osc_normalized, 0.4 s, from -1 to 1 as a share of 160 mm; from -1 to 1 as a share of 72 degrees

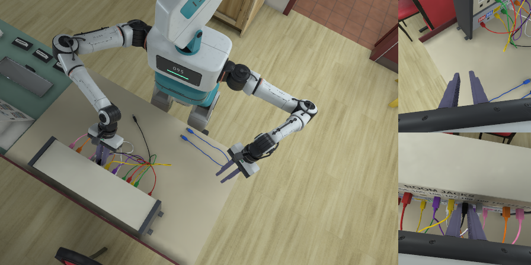R 581 -144 976, 48 -5 -87, -11 -99 0, 14. L 444 345 1029, 43 -27 -86, -54 -84 0, 24. Base. Camera 760 218 2099, -39 -3 -92, -39 91 13

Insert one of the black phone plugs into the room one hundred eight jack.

[0.076, -0.007, -0.007, -0.002, -0.017, -0.001, 1.00, 0.000, 0.000, 0.000, 0.000, 0.000, 0.000, 0.63, 0.000, 0.000, 0.000]
